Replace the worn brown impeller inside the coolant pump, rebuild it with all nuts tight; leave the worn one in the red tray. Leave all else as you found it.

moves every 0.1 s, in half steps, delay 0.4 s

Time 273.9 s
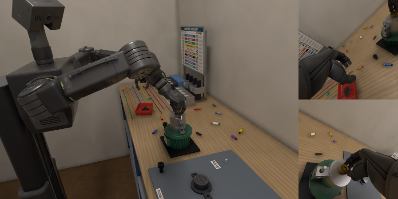C521 R525603463501600500594499466002t503536600i520553605m505549604r492535548l482535544e488527404 L482590525500600500403500477032t512483604i520439605m505438605r492466556l482467550e398542566

R515470401500484502500t500495500r500500502l500500501e501466404
R520486374500478500500t497503501l500500501e504478375
R522496363500476500500t498504501e501494361
R522504361500474500500
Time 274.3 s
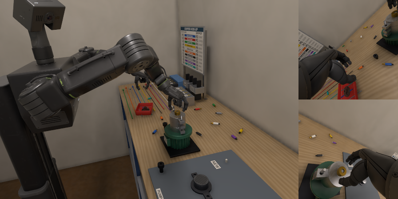C521 R525598464500600500594500467058t514502604i520572605m505572605r492534553l482534548e486521404 L482590527500600500403500477032t512483604i520439605m505438605r492466556l482467550e397542566

R520512362498474502500t499501500e489526349
R520522364498474500500e483554342
R520534364498476500500e475578344
R521550367500476500500e467592356
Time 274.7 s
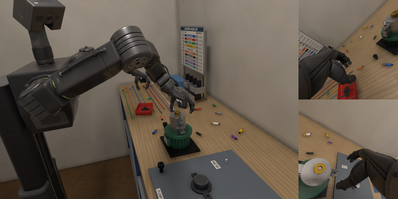C521 R528594443500600501598500479071t513497604i520581605m505580605r492534555l482534549e486516379 L482590526500600500403500477032t512483604i520439605m505438605r492466556l482467550e398542566

R520564372500476500500e459588374
R518580384500476500500e457586394
R514594397500476500500e459578418
R512608414500476500500
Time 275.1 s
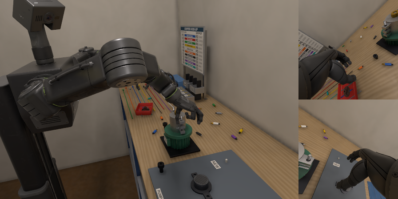C521 R531598421500600500600500494070t513498604i520581605m505580605r492534555l482534549e482527353 L482590526500600500403500477032t512483604i520439605m505438605r492466556l482467550e397542566

R510614429500476498500e476568460
R508610446500478498500e485566476 Le506500499
R504598460500480498500
R502574477500486500500
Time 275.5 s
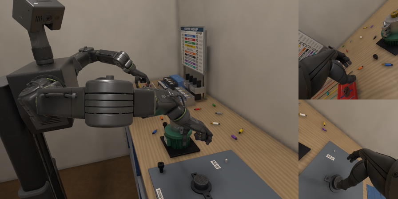C521 R534609405499600500600500506070t512498604i520581605m505580605r492534555l482534549e477537341 L482590526500600500403500477032t512483604i520439605m505438605r492466556l482467550e398542566

R498550490
R498526498500496500500
hold
hold
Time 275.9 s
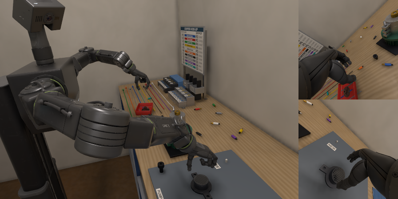C521 R536627394500600500598500519070t512498604i520581605m505580605r492534555l482534549e473548336 L482590526500600500403500477032t512483604i520439605m505438605r492466556l482467550e398542566

R498500498
hold
hold
hold
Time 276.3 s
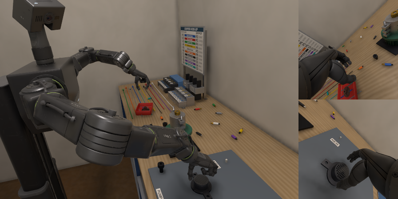C521 R536634393499600500597501523070t512498604i520581605m505580605r492534555l482534549e473551336 L482590526500600500403500477032t512483604i520439605m505438605r492466556l482467550e398542566

R498498500
R498498502
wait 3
R498506500
R498514500
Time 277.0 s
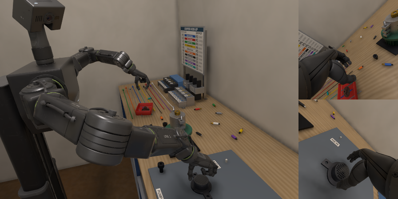C521 R536634393499600500597501523070t512498604i520581605m505580605r492534555l482534549e473551336 L482590526500600500403500477032t512483604i520439605m505438605r492466556l482467550e398542566

R498528500
R498536500t500504500i500497500m500497500l501499501
R498534500t500509500i500492500m500491500
R498526498t500513500i500488500m500488500
R498514498t500512500i500488500m500488500
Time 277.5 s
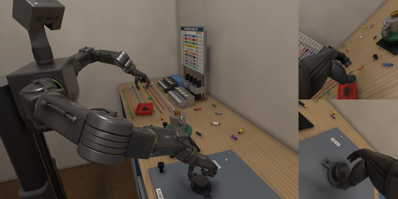C521 R536636393499600500597501523070t512498604i520581605m505580605r492534555l482534549e474552337 L482590526500600500403500477032t512483604i520439605m505438605r492466556l482467550e398542566

Rt500502500i500501500m499500500
Rt500507500i500501500m500499500r500500499l500500499
Rt501514499i499497500m500496499r500500497l500500498
Rt501515499i499495500m500494499
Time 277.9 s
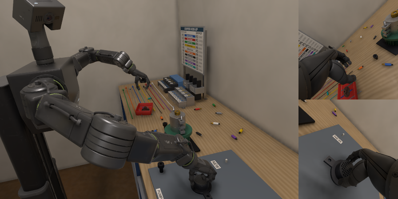C521 R536641393499600500597501523052t513507604i520571605m505571605r492534555l482533550e475555338 L482590526500600500403500477032t512483604i520439605m505438605r492466556l482467550e398542566

Rt501516498i499492499m500491498l501500498
Rt501516498r500500498l501500498
Rm500491499r500500498
R500494500i500494500r500500498l500500498
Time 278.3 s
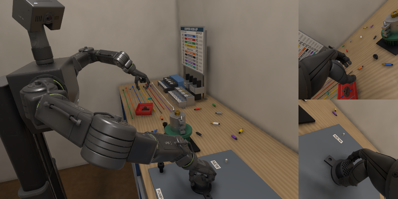C521 R536641393499600500597501523050t513508604i520571605m505571605r492534553l482533548e475555338 L482590526500600500403500477032t512483604i520439605m505438605r492466556l482467550e398542566

R500486500r500500498l500500498
R498470500
R498450500r500500498l500501498e494472489
R495422505e491460485
R494396513e491450483
R492378524t500516498r500501499l500501499e489446488
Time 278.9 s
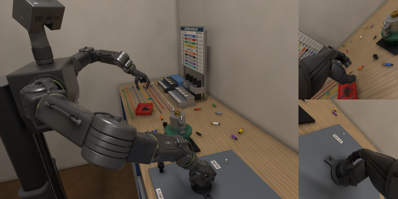C521 R536641393499600500597501523050t513508604i520570605m505571605r492534550l482533546e475555338 L482590526500600500403500477032t512483604i520439605m505438605r492466556l482467550e398542566

R491370536e495444497
R489372549500500500500e501446504
R488376562e509446517
R484384576r499501499l500501500
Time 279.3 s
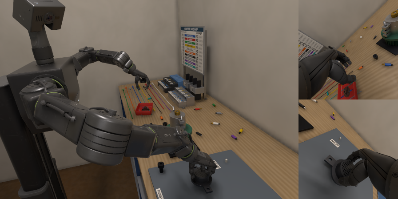C521 R536631394500600500597500523050t513509604i520570605m505571605r492534549l482534544e473550336 L482590526500600500403500477032t512483604i520439605m505438605r492466556l482467550e398542566

R481396591
R478412606
R476430617e546462579
R474450625e549464592
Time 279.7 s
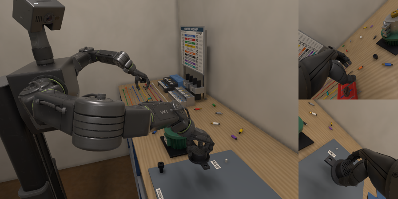C521 R535610401500600500597500523050t513509604i520570605m505571605r492535548l482534543e473541335 L482590526500600500403500477032t512483604i520439605m505438605r492466556l482467550e398542566

R473466630e550472606
R473480634e547480613
R473488634e542488618
R473494634e534492622
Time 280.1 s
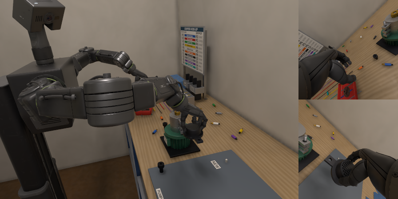C521 R532594420500600500597500523050t513509604i520570605m505571605r491536547l482535543e480532348 L482590526500600500403500477032t512483604i520439605m505438605r492466556l482467550e398542566

R473496630e526496621
R474500617e518500613
R477502598
R483508569
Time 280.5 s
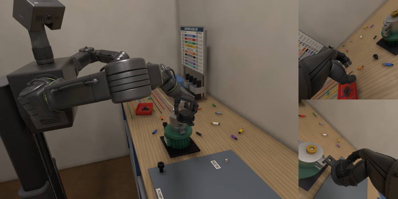C521 R528592442499600499597501523050t513509604i520570605m505571605r491536547l482535543e488529367 L482590526500600500403500477032t512483604i520439605m505438605r492466556l482467550e398542566

R490510541
R494506520
R497502507
hold
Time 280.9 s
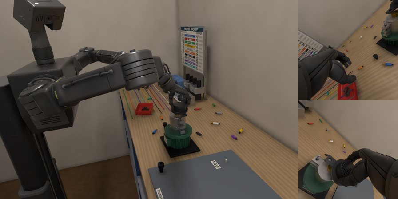C521 R525592459499600499597501523050t513509604i520570605m505571605r491536547l482535543e490529380 L482590526500600500403500477032t512483604i520439605m505438605r492466556l482467550e398542566

hold
hold
hold
hold
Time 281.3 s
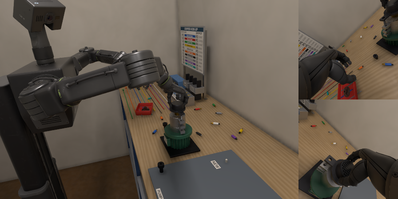C521 R524594465500600500597500523050t513509604i520570605m505571605r491536547l482535543e491531386 L482590526500600500403500477032t512483604i520439605m505438605r492466556l482467550e398542566

R497496494
hold
R497496494
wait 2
R497500496
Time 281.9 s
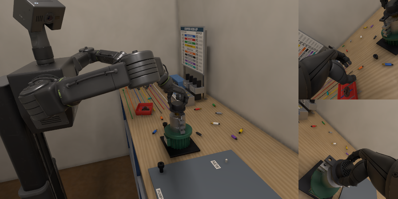C521 R524594465500600500597500523050t513509604i520570605m505571605r491536547l482535543e491531386 L482590526500600500403500477032t512483604i520439605m505438605r492466556l482467550e398542566

R497504496500498498500
R497510496
R497516496
R497522496
R498526498
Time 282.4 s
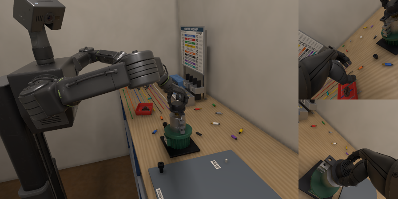C521 R524594465500600500597500523050t513509604i520570605m505571605r491536547l482535543e491531386 L482590526500600500403500477032t512483604i520439605m505438605r492466556l482467550e398542566

R498524498
R498518498
Ri498493500m500490498
R497502496
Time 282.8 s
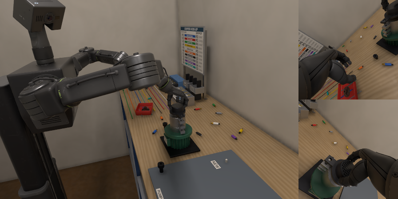C521 R524597465501600499597500524050t513509604i520570605m505571605r491536547l482535543e491532386 L482590526500600500403500477032t512483604i520439605m505438605r492466556l482467550e398542566

hold
hold
R499498496t501512499i499494499m500493498 L505506493t500503500i500497500m500497500
R499494496t500504500i500498500m500498500 L512516487
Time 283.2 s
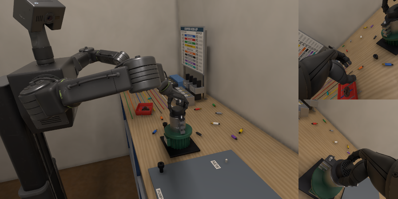C521 R524600465501600499597500524050t512509604i520571606m505571605r491536547l482535543e492535386 L482590526500600500403500477032t512483604i520439605m505438605r492466556l482467550e398542566

R499486496t500499500i500501500m500501500 L526534477500498500500
R497474496t500499500i500501500m500501500e497484496 L540554468500496500500
R494458491500498500500t500498500i500502500m500502500e494470489 L557574456500494500500
R489448478500494500500t500498500i500502500m500502500 L567590448500494500500
R476454450500482500500t500494500i500506500m500505500r500499501l500499501 L574600441500494498500
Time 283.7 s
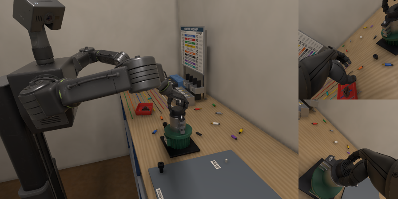C521 R524600465501600499597500524050t513508604i520571605m505571605r491536547l482535543e492535386 L483591526500600500403500477036t512485604i520436605m505436605r492466556l482467550e399542566

R462466422500472500500t500504500i500497500m500497500r501498508l501497507 L575604438500492498500
R450482394500462502500t500506500i500492500m500494500 L575606438502492498500
R441496377500456502500t500506500i500489500m500489500 L572606441502492498500
R438510372500452502500t500505500i500496500m500495500e451512346 L560602452502494498500e589552444
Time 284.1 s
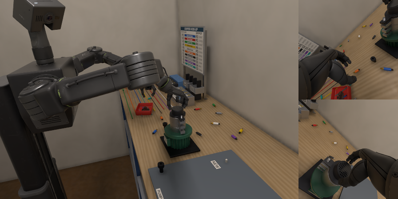C521 R523594463501600500597499525056t513505604i520574605m505574605r491536547l482535543e490530382 L492604519499600500403499474037t512486604i520436605m505435605r492466556l482467550e417544562

R436526374500452502500t500505500i500497500m500496500e442522352 L544594463500494498500e568550452
R440546381498452502500i500498500e436534364 L524574479e544540465
R444566391498452502500t500501500e433544379 L512552489
R451590406498452502500t500502500i500498500m500498500e440554402 L504530497
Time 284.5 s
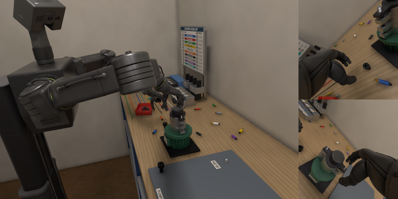C521 R517591449501600500591499542047t513509604i520568606m505569606r492534555l482532550e487529365 L503619510499600500405499470037t512486604i520436605m505435605r492466556l482467550e431549556

R458608421500452500500t500501500i500500499m500499500e452554430
R466620439500452500500i500501500e466562452
R472626452500454500500i500501500m500501500e480562473
R481620465500458500500e494556489
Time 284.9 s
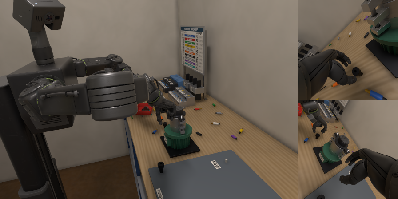C521 R506599428501600500574500567039t513513604i520564606m505565606r492534555l482532550e474536338 L509633505499600500405499468037t512486604i520436605m505435605r492466556l482467550e440557549

R487604476500464500500e500548500
R491578485500474500500e505536505
R493552493500482500500
R495528497500490500500
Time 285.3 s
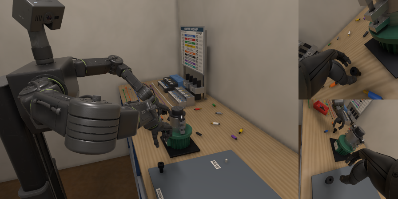C521 R501618418500600500553500585038t513514604i520565605m505564606r492534555l482532550e470545332 L510634505500600500405500468037t512486604i520436605m505435605r492466556l482467550e441557548

hold
hold
hold
hold
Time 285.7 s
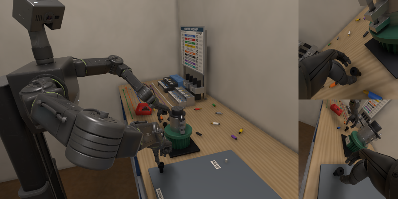C521 R500631415500600500540500592038t513514604i520565605m505565606r492534555l482532550e470550333 L510634505500600500405500468037t512486604i520436605m505435605r492466556l482467550e441557548

hold
hold
R497500505 L496500503
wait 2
L498498502
hold
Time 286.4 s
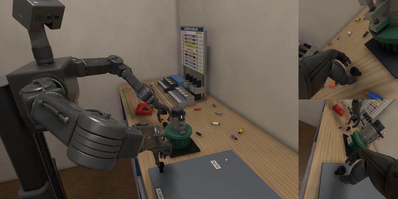C521 R500632415500600500539500592038t513514604i520565605m505565606r492534555l482532550e471550333 L510634505500600500405500468037t512486604i520436605m505435605r492466556l482467550e441557548

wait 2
R498504500 L496504501
R498510500 L496512501
R496520501 L496522501
R496526501t500503500i500497500m500497500 L498528500t500496500i500502500m500503500
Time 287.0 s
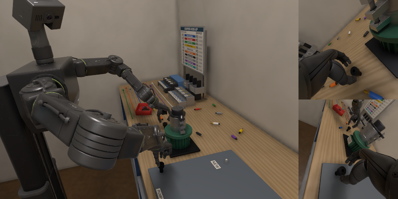C521 R500632416500600500539500592038t513514604i520565605m505565606r492534555l482532550e471550333 L510634506500600500405500468037t512486604i520436605m505435605r492466556l482467550e440557549

R496526501t500508500i500492500m500491500 L498526500t500491500i500508500m500509500
R498520500t500512500i500488500m500488500 L498520500t500489500i500512500m500512500
R498512500t500505499i500498499m500498499 L498512500t500497499i500501500m500502499
Rt501510498i499496499m500496498r500500498l500501498 Lt501493498i499502499m500502498r500500498l500500499
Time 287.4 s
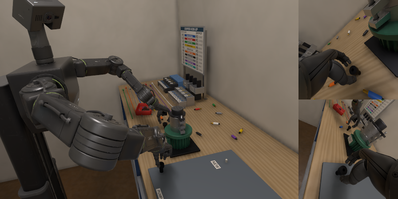C521 R500635416500600500539500592037t513515604i520564605m505564606r492534555l482532550e471552334 L510637506500600500405500468036t512485604i520436605m505436605r492466556l482467550e440559548

Rt501517495i499494498m500493497l500500498 Lt502486496i499505498m500504498l500500498
Ri499492498m500492497r500500497l501500498 Lt502484496i499508498m500506498r500500497
Rt501516495i499491498m500491497l501500498 Li499508498m500506498l501500498
Rr500500498 Lt501491498i499507499m500504499r500500498l501500498
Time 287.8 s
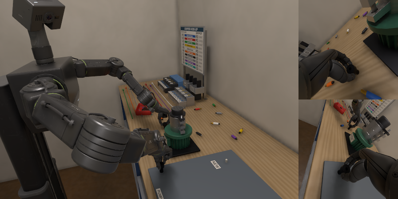C521 R500637416500600500539500592024t513521604i520557605m505558605r492534555l482532550e472553334 L510640506500600500405500468023t512478604i520442605m505443605r492466556l482467550e441560548

Rt501516495i499492498r500500498l500500498 Lr500500498
Rr499500498l500500498 Lr500500498l500500498
R498496500 L498494498r500500498
R498488500r500500498l500500498 L498488498
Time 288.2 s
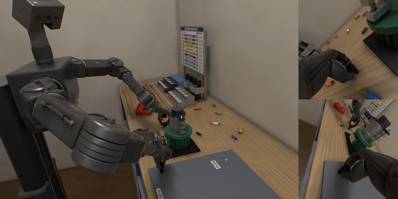C521 R500638416500600500539500592021t513523604i520556605m505557605r492534552l483533547e472554334 L509640506500600500405500468020t513476604i520442605m505444604r492466553l483467547e441561548

R498472500 L498470500t501490497r500500498l500499498
R498454500500496500500 L498452500500498500500
R501428504500486500500e496462493 L499424496
R504408509500472500500r500501499l500501500e495460493 L501402494500496500500t501489497m500505498r500499499l500499499e500448508
R509390517500462500500e497462496 L504382487500494500500t501487497i499508498m500506498e503436506
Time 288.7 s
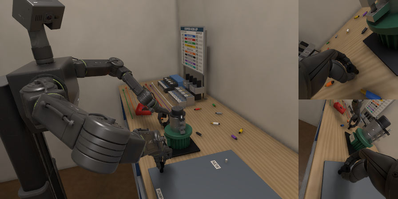C521 R500637416500600500539500592021t513523604i520556605m505557605r492533549l482533544e471553334 L510639506500600500405500468020t512476604i520442605m505444605r492467550l482467545e440560548

R515380526500456500500 L507372482500494500500t502486496
R521376535500452500500 L509366474500494500500t502485495i499509497m500507497r499499499
R527378544500450500500r499501499l500501499 L512366467500494500500t502483495i498511497m500508497e514432487
R535384554500450502500 L516370456500494500500r500499499e527412470
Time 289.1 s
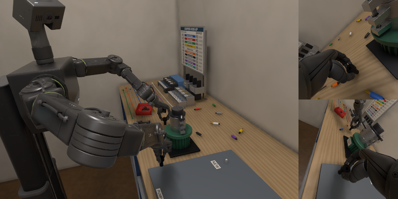C521 R501625416500600500531500595021t513523604i520556605m505557605r492534548l482533544e470547332 L510627505500600500406500466020t512476604i520442605m505444605r492466548l482466543e440553550

R541392565500450502500 L522378445500494500500e539394450
R552406575502450502500 L530396427500494502500e550384425
R557422584502452500500 L536420413500494502500e557392405
R565444591502452500500 L537450409500494500500e558426403
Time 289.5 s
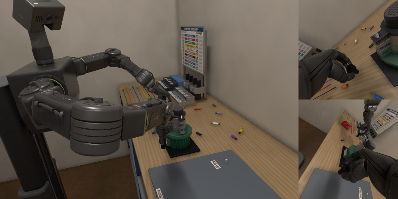C521 R505606422501600499505501600021t513523604i520556605m505557605r492535547l482534543e474541337 L512606501500600500407500463019t512476604i520443605m505445604r491465547l482465543e441541548

R568462597502454500500 L534478416502494500500
R563482594500458500500e549508645 L524498438
R553496583500464498500e537510637 L515510460
R537506562500472498500
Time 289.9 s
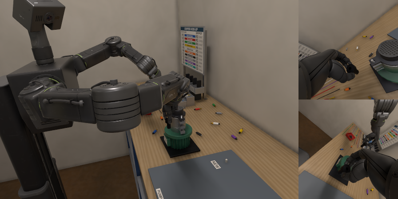C521 R513593432500600500480500598021t513523604i520556605m505557605r491535547l482535543e481538347 L516591491500600500408500460019t512476604i520443605m505445604r492465547l482465543e447527539

R520512539501480496500 L498504492
R508510519
L497498496500500498500
L498498498
